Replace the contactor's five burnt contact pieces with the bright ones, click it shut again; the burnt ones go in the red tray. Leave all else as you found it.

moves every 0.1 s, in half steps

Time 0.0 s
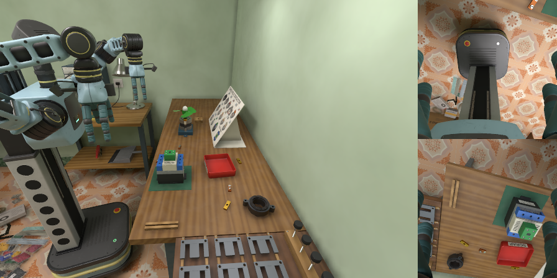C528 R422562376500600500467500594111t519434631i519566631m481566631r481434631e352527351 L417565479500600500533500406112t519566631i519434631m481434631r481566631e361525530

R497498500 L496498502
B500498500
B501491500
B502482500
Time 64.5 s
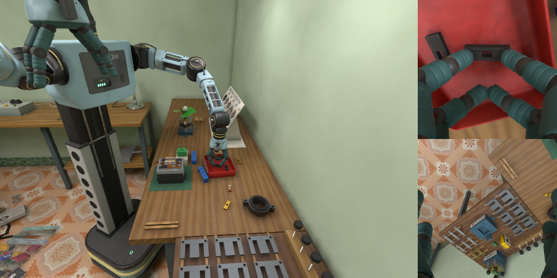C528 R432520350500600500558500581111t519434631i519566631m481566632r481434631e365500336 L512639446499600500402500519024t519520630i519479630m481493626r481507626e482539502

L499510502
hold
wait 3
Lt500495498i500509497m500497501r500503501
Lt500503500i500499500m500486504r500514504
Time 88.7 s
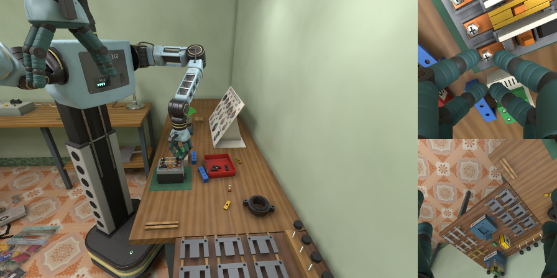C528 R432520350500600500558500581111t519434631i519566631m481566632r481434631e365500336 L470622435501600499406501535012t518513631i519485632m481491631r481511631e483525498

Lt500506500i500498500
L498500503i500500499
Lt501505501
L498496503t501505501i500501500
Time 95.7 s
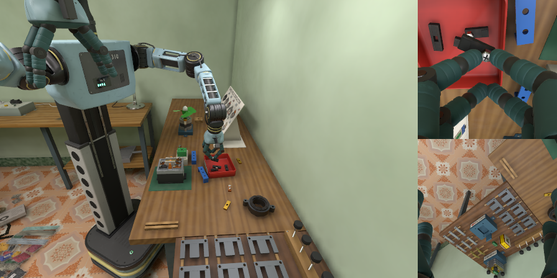C528 R432520350500600500558500581111t519434631i519566631m481566632r481434631e365500336 L507622436496598519401499487005t519509631i519488631m481494630r481506630e481533489

L559528505
L528518503
hold
hold
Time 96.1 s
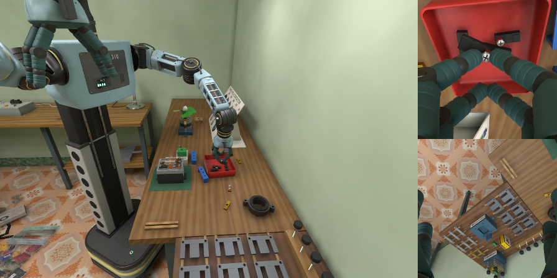C528 R432520350500600500558500581111t519434631i519566631m481566632r481434631e365500336 L515626437498598521400499492005t519509631i519488631m481494630r481506630e478538484

hold
L492506497
L488516493498502499500
L483534492
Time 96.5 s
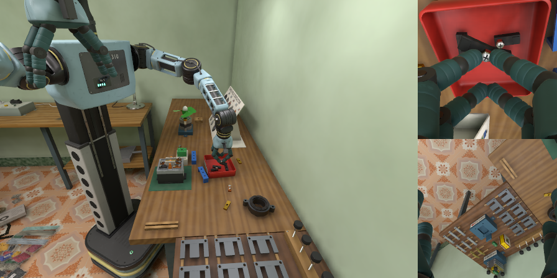C528 R432519350500600500558500581111t519434631i519566631m481566632r481434631e365500336 L515626437498598521400500492005t519509631i519488631m481494630r481506630e478539483

L483548492
L488552496498500499500
L494546498
L497532500
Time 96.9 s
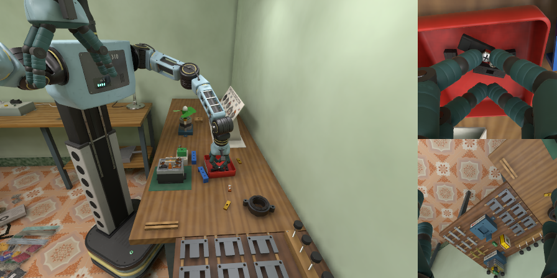C528 R432520350500600500558500581111t519434631i519566631m481566632r481434631e365500336 L513635435499598520400500492005t519509631i519488631m481494630r481506630e476544480

L499518502
L498508503
hold
hold
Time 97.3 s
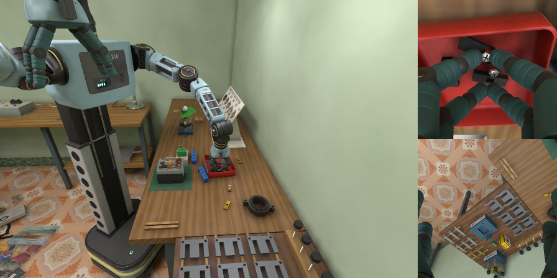C528 R432520350500600500558500581111t519434631i519566631m481566632r481434631e365500336 L513637435499598520400500493005t519509631i519488631m481494630r481506630e475546479

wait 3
Lt500496499i500506498m500504499r500496499
Lt500501500i500501500m500501500r500501500
Lt500502500i500498500m500498500r500502500
Lt500504500i500496500m500496500r500504500
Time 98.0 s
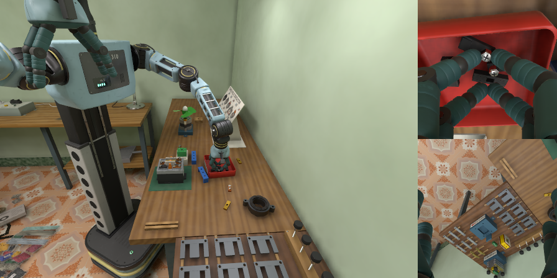C528 R432520350500600500558500581111t519434631i519566631m481566632r481434631e365500336 L513637435499598520400500492008t519511632i519487632m481493631r481508630e475546479

Lt500505500i500495500m500493500r500506500
Li500497499m500493500
Li500500499r500505500
Lr500503501
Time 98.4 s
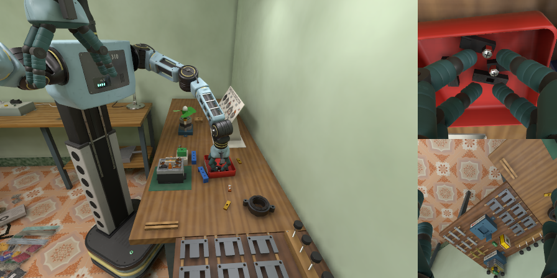C528 R432520350500600500558500581111t519434631i519566631m481566632r481434631e365500336 L513637435499598520400500492016t519516632i519483631m481487631r481514630e475546479

Li500501500m500498500
L498494503
L498488503
L499480504
